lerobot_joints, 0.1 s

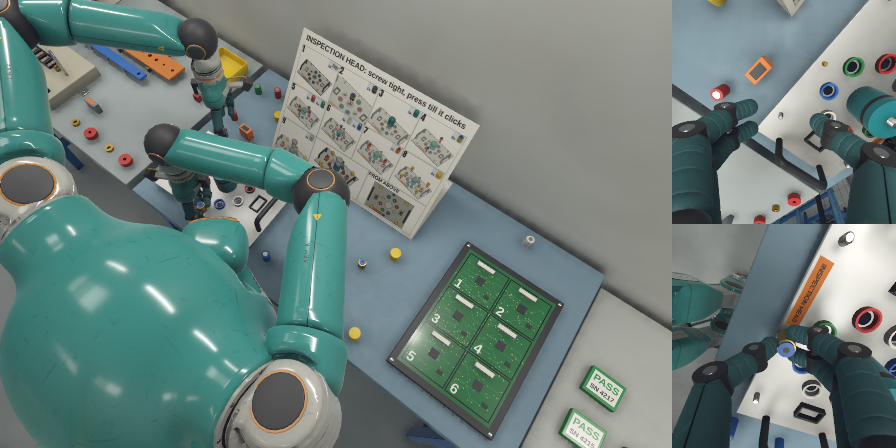R joints 95 -8 -78 83 81 -86 78, 229 218 41, 0 1 -100, 86 51 0, 5, tips 0 -13 144, 12 10 146, -12 10 146. L joints 85 80 -81 114 -84 77 -90, 409 293 100, 0 0 -100, -78 -63 0, 49, tips 0 33 145, 12 -32 147, -12 -32 147. Torso joints 486. Base. Camera 36 -278 897, 36 24 -90, 59 -81 2
{"right_j1.pos": 95.3, "right_j2.pos": -7.6, "right_j3.pos": -77.8, "right_j4.pos": 83.3, "right_j5.pos": 81.3, "right_j6.pos": -86.1, "right_j7.pos": 78.4, "right_grip.pos": 4, "right_thumb_x.pos": 0.0, "right_thumb_y.pos": -12.6, "right_thumb_z.pos": 144.5, "right_index_x.pos": 11.5, "right_index_y.pos": 10.2, "right_index_z.pos": 145.8, "right_middle_x.pos": -11.5, "right_middle_y.pos": 9.6, "right_middle_z.pos": 145.8, "left_j1.pos": 85.1, "left_j2.pos": 80.3, "left_j3.pos": -80.8, "left_j4.pos": 113.5, "left_j5.pos": -84.4, "left_j6.pos": 77.5, "left_j7.pos": -90.1, "left_grip.pos": 39, "left_thumb_x.pos": 0.0, "left_thumb_y.pos": 33.3, "left_thumb_z.pos": 145.1, "left_index_x.pos": 11.5, "left_index_y.pos": -32.2, "left_index_z.pos": 146.9, "left_middle_x.pos": -11.5, "left_middle_y.pos": -32.5, "left_middle_z.pos": 146.7, "t1.pos": 485.9, "forward.pos": 0.0, "left.pos": 0.0, "turn_left.pos": 0.0}

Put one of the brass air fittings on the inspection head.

{"right_j1.pos": 93.8, "right_j2.pos": -8.3, "right_j3.pos": -77.1, "right_j4.pos": 82.6, "right_j5.pos": 80.0, "right_j6.pos": -87.5, "right_j7.pos": 106.1, "right_grip.pos": 0, "right_thumb_x.pos": 0.0, "right_thumb_y.pos": 7.1, "right_thumb_z.pos": 135.0, "right_index_x.pos": 11.5, "right_index_y.pos": -7.3, "right_index_z.pos": 138.0, "right_middle_x.pos": -11.5, "right_middle_y.pos": -7.0, "right_middle_z.pos": 138.1, "left_j1.pos": 85.3, "left_j2.pos": 80.5, "left_j3.pos": -80.7, "left_j4.pos": 113.7, "left_j5.pos": -84.4, "left_j6.pos": 77.5, "left_j7.pos": -90.1, "left_grip.pos": 39, "left_thumb_x.pos": 0.0, "left_thumb_y.pos": 32.7, "left_thumb_z.pos": 144.9, "left_index_x.pos": 11.5, "left_index_y.pos": -32.1, "left_index_z.pos": 146.9, "left_middle_x.pos": -11.5, "left_middle_y.pos": -32.8, "left_middle_z.pos": 146.7, "t1.pos": 485.4, "forward.pos": 0.0, "left.pos": 0.0, "turn_left.pos": 0.0}
